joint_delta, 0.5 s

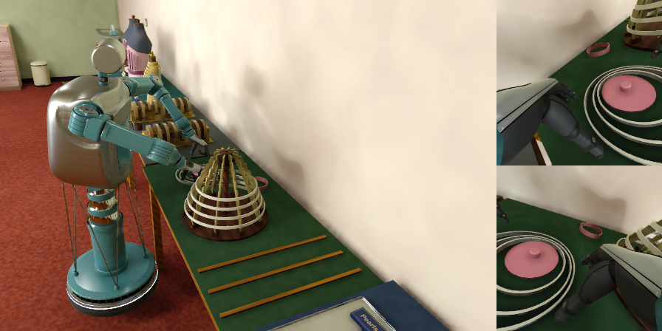R joints 78 3 -115 94 -160 65 -52, 438 102 40, 0 34 -94, 100 -2 0, 71, tips 15 -12 123, 15 104 124, 6 43 74. L joints 77 76 -114 104 27 -11 82, 442 346 40, -1 -35 -94, -100 1 0, 72, tips 15 12 123, 15 -106 123, 6 -43 75. Torso joints 278. Base. Camera 658 -1591 950, 3 90 -44, 100 -1 4

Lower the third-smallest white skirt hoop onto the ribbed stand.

R474487489457480478505501t500500500i500502500m500501500 L407476576470428504555499t500500500i500499500m500500500 B500500500
